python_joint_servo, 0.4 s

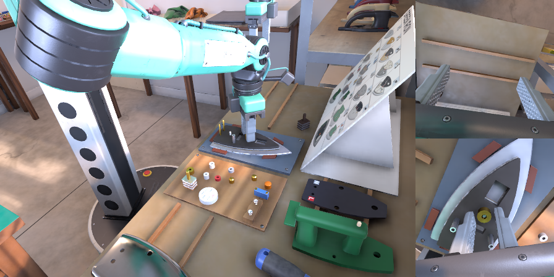R joints 55 44 -92 101 59 -71 -137, 491 -214 844, -1 0 -100, 34 -94 0, 26. L joints 82 23 -105 102 -101 74 -118, 515 44 987, -1 0 -100, 33 94 0, 91. Torso joints 802. Base. Camera 528 -794 1254, -20 79 -58, 98 17 -11
right.servo_j([0.957, 0.766, -1.598, 1.767, 1.025, -1.237, -2.390])
right.gripper.move(0.026)
left.servo_j([1.429, 0.409, -1.833, 1.784, -1.768, 1.294, -2.057])
left.gripper.move(0.091)
torso.move(0.802)
base.move(0.000, 0.000, 0.000)

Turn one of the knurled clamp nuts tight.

right.servo_j([0.877, 0.763, -1.490, 1.768, 0.988, -1.290, -1.696])
right.gripper.move(0.013)
